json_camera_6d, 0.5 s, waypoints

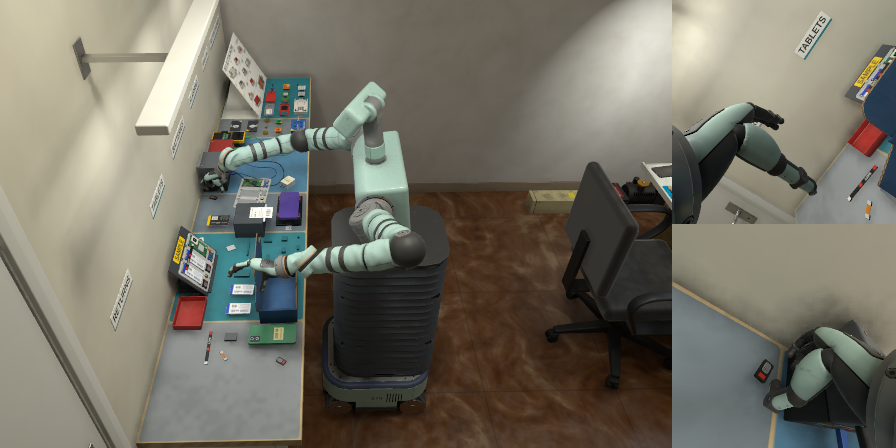R -501 -131 2295, 0 75 66, -94 -22 25, 24, tips 13 14 91, 13 65 92, 6 37 62. L -251 161 1590, -56 66 50, 82 51 24, 81, tips 13 10 103, 18 -89 104, 3 -89 105. Base. Camera 1450, 0 -75 -66
{"right": {"position": [-0.501, -0.131, 2.295], "rotation": [-0.329, 0.625, -0.708, -0.944, -0.218, 0.246], "gripper": 0.024, "thumb": [0.013, 0.014, 0.091], "index": [0.013, 0.065, 0.092], "middle": [0.006, 0.037, 0.062]}, "left": {"position": [-0.251, 0.161, 1.590], "rotation": [0.100, -0.547, 0.831, 0.823, 0.514, 0.240], "gripper": 0.081, "thumb": [0.013, 0.010, 0.103], "index": [0.018, -0.089, 0.104], "middle": [0.003, -0.089, 0.105]}, "base": [0.000, 0.000, 0.000]}

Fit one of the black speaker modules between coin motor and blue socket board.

{"right": {"position": [-0.502, -0.107, 2.309], "rotation": [-0.320, 0.628, -0.710, -0.947, -0.212, 0.240], "gripper": 0.024, "thumb": [0.013, 0.015, 0.091], "index": [0.013, 0.064, 0.092], "middle": [0.006, 0.037, 0.062]}, "left": {"position": [-0.251, 0.161, 1.590], "rotation": [0.100, -0.547, 0.831, 0.823, 0.514, 0.240], "gripper": 0.081, "thumb": [0.013, 0.010, 0.103], "index": [0.018, -0.089, 0.104], "middle": [0.003, -0.089, 0.105]}, "base": [0.000, 0.000, 0.000]}
